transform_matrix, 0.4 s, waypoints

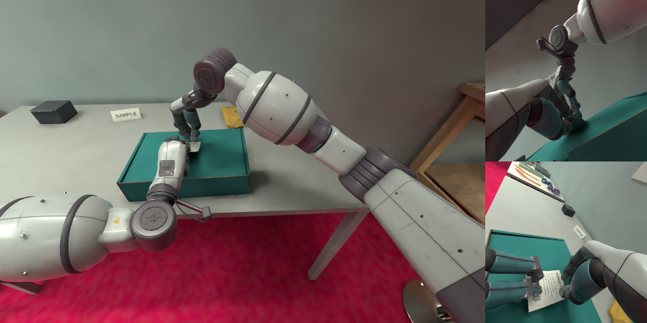R 790 119 131, 2 2 -100, 65 76 3, 10, tips 21 43 153, 29 74 154, 6 73 154. L 710 128 124, 87 0 -50, -50 0 -87, 0, tips 22 -49 153, 29 -65 154, 6 -66 154. Base. Head -5 42. Camera 247 -7 491, 74 -7 -67, -9 -100 0
right matrix: -0.759 0.651 0.018 0.790 0.651 0.759 0.019 0.119 -0.001 0.026 -1.000 0.131; gripper: 0.010; thumb: 0.021 0.043 0.153; index: 0.029 0.074 0.154; middle: 0.006 0.073 0.154
left matrix: 0.000 -0.498 0.867 0.710 -1.000 -0.002 -0.002 0.128 0.003 -0.867 -0.498 0.124; gripper: 0.000; thumb: 0.022 -0.049 0.153; index: 0.029 -0.065 0.154; middle: 0.006 -0.066 0.154
base: 0.000 0.000 0.000
head: -0.089 0.734

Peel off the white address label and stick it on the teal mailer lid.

right matrix: -0.759 0.651 0.022 0.788 0.651 0.758 0.030 0.125 0.003 0.037 -0.999 0.122; gripper: 0.011; index: 0.030 0.074 0.154; middle: 0.006 0.074 0.154
left matrix: -0.001 -0.498 0.867 0.711 -1.000 -0.002 -0.002 0.128 0.003 -0.867 -0.498 0.124; thumb: 0.024 -0.060 0.149; index: 0.029 -0.056 0.150; middle: 0.006 -0.061 0.152
head: -0.090 0.732
